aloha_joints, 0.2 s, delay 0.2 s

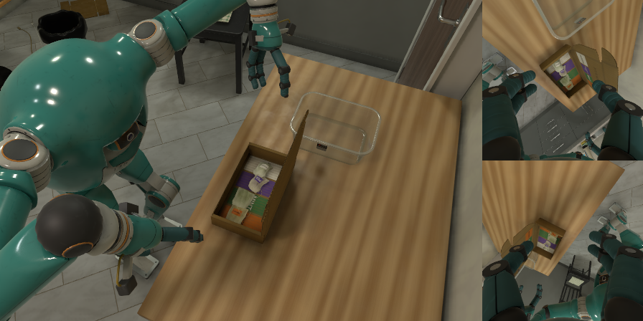R joints 108 83 -30 98 -64 105 23, 487 -240 213, 14 40 -91, -83 -45 -32, 86, tips 0 -55 146, 12 48 147, -12 48 147. L joints 124 89 -49 113 -67 91 32, 475 201 216, 32 -32 -89, 80 -42 44, 88, tips 0 56 146, 12 -49 147, -12 -49 147. Torso joints 334. Base. Camera 717 -402 818, -27 51 -82, 88 47 1
[2.160, 1.554, -0.856, 1.964, -1.165, 1.593, 0.550, 0.70, 0.000, 0.056, 0.146, 0.012, -0.049, 0.147, -0.012, -0.049, 0.147, 1.881, 1.449, -0.532, 1.716, -1.112, 1.826, 0.396, 0.68, 0.000, -0.055, 0.146, 0.012, 0.048, 0.147, -0.012, 0.048, 0.147, 0.334, 0.000, 0.000, 0.000]

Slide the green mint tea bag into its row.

[2.141, 1.557, -0.868, 1.811, -1.113, 1.627, 0.506, 0.45, 0.000, 0.042, 0.146, 0.012, -0.030, 0.147, -0.012, -0.030, 0.147, 2.002, 1.332, -0.678, 1.505, -1.113, 1.840, 0.467, 0.45, 0.000, -0.042, 0.146, 0.012, 0.030, 0.147, -0.012, 0.030, 0.147, 0.334, 0.000, 0.000, 0.000]
